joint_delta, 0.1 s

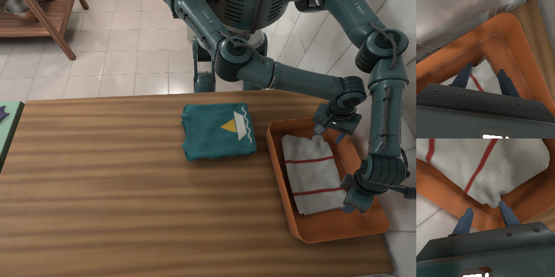R joints 84 -20 -92 52 -98 70 -64, 475 228 74, 15 25 -96, -66 -69 -29, 58. L joints 90 10 -112 33 90 -73 -107, 683 228 61, 20 25 -95, 74 -68 -2, 58. Torso joints 347. Base. Camera 709 -225 665, -41 8 -91, 12 99 3

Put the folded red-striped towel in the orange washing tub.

R512499507502507515501500 L504502506500500494449498 B500500500
